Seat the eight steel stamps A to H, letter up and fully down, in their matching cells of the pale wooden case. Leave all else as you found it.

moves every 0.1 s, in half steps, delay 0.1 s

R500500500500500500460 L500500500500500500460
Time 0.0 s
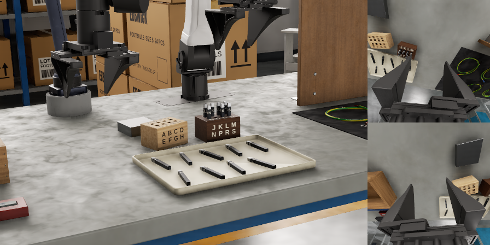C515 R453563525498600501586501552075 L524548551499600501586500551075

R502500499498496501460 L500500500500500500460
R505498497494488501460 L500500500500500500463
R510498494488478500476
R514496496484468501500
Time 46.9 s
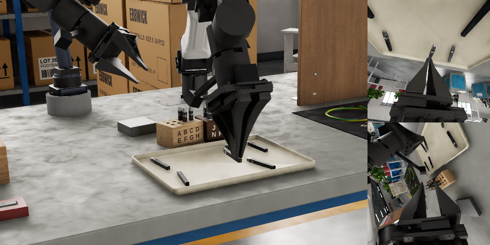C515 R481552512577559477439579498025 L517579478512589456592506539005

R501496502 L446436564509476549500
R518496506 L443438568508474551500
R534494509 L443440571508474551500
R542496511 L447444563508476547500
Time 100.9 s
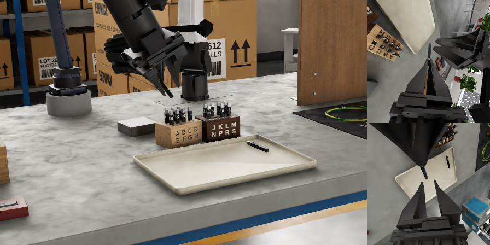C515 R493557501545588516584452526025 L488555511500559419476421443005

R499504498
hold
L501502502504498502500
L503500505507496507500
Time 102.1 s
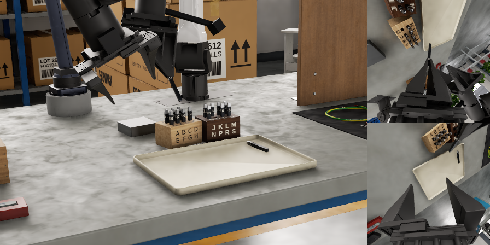C515 R476555495545588517584452526075 L493555518490582443522446419005

R468494494500500500500 L514498522534474540500
L513496520534474540500
L513496518532476537500
R497496502 L511496514526480531500
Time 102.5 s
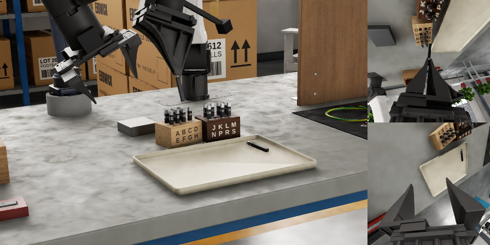C515 R471554494545588517584452526075 L496555522476589461548476416005

L510500513521482527500
L509504511518486522500
L507510507514490515500
L503516505508494509500
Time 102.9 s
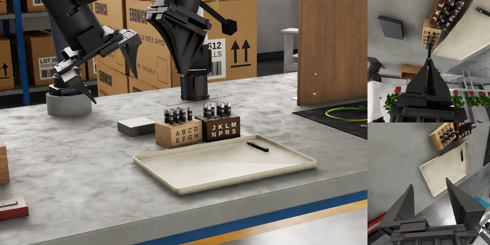C515 R471554493545588517584452526075 L498555525465589470559496419005

L499514503
L499510503
hold
hold
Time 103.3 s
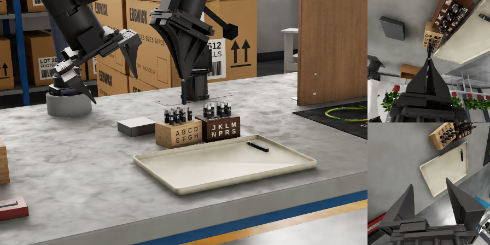C515 R471554493545588517584452526075 L498557526464589472561499420005

hold
L499514498498500501500
L499524498497500499500
L502528499
L503518498
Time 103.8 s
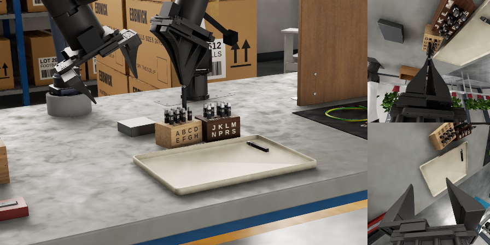C515 R471554493545588517584452526075 L498561526464589472560499420005

L498508497
hold
L502500499
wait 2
L498500501
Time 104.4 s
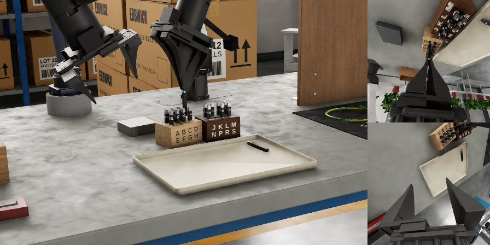C515 R471554493545588517584452526075 L498563525464589471561499420005

L498498501
L501498502
L501498502
hold
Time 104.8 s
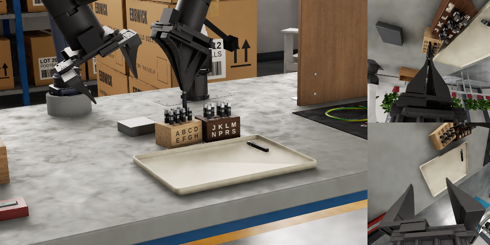C515 R471554493545588517584452526075 L498563526464589471560499420005

hold
hold
L499502498498500501500
L496510498
L494516499
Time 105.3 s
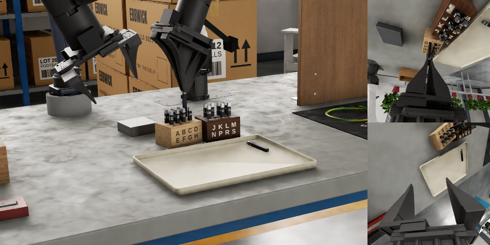C515 R471554493545588517584452526075 L498564526464589471560499420005

L499518498
L500514500
L497510499
hold
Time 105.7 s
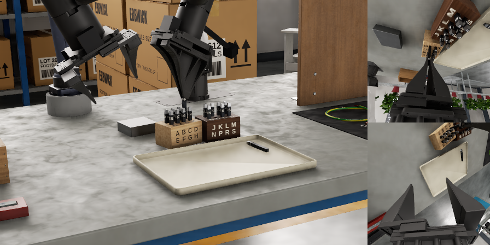C515 R471554493545588517584452526075 L498567526464588471560499420005

L499504498
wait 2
L498512501
L500522500
L498530501
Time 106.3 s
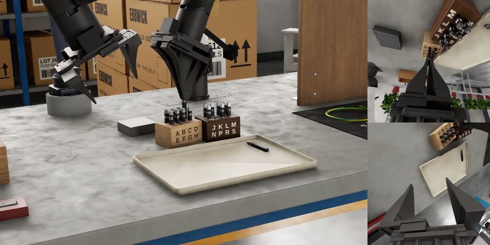C515 R471554493545588517584452526075 L498568526464588471561498420005

L497530499
L497524499
L502518499
hold
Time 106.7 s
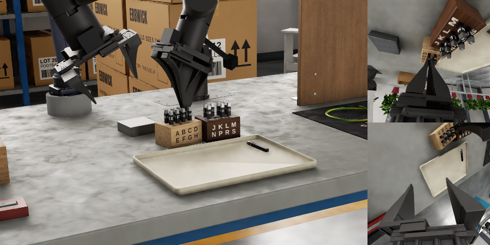C515 R471554494545588517584452526075 L498572526464588471561498420005

L498510501502500499510
L498510501502500499508
hold
hold
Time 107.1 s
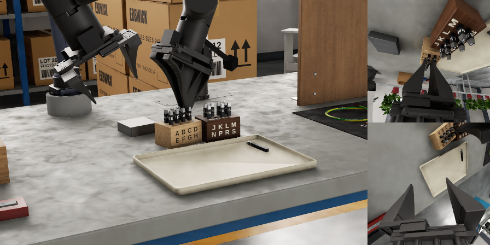C515 R471554494545588517584452526075 L498573526464588470561498421013

L500504500
L501488497500500500500
L501470497498500501500
L506452501
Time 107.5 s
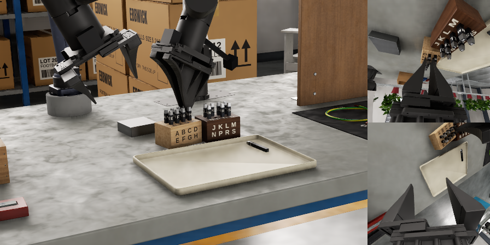C515 R471554494545588517584452526075 L498571526464588471561499421013

L516442514
L534438533
L550442551497500499540
L560450559497500499540
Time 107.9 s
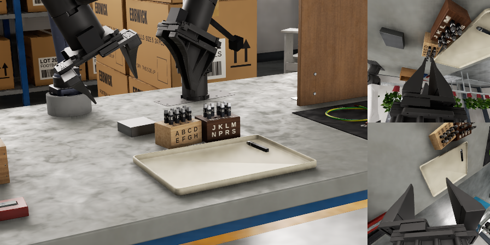C515 R471554494545588517584452526075 L503562530464588470561498421013

L560458559498502501540
L547472549501502502531
L528484534
L513490518498500501500
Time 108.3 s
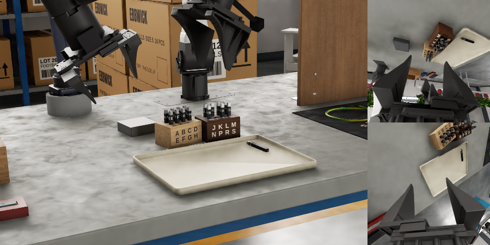C515 R471554494545588517584452526075 L513555540464588471560498420074

hold
hold
hold
hold
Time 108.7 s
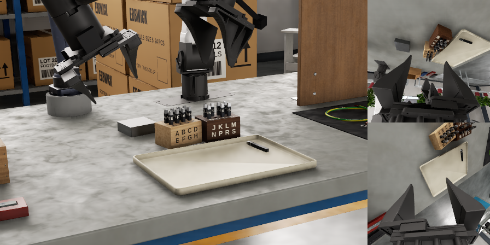C515 R471554494545588517584452526075 L515554541464588470561497420074

hold
hold
hold
hold
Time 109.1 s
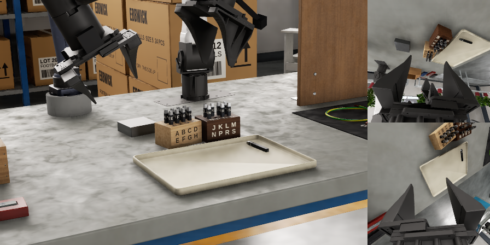C515 R471554494545588517584452526075 L515554541464588470561497420074

hold
hold
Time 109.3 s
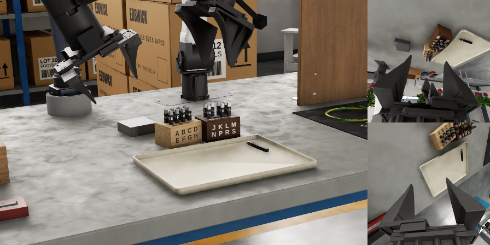C515 R471554494545588517584452526075 L515554541464588470561497420074

hold
hold
hold
hold
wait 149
done
